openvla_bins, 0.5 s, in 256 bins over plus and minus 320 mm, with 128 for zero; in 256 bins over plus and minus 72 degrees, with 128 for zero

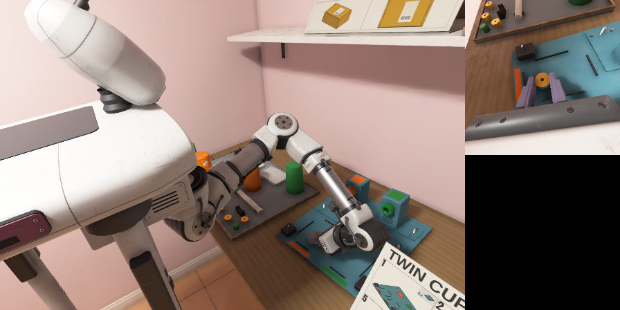R 268 262 847, -31 30 90, 83 -37 41, 26. Base. Camera 1508, -15 -87 -48

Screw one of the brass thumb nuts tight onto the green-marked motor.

129 131 130 128 128 128 1 128 128 128
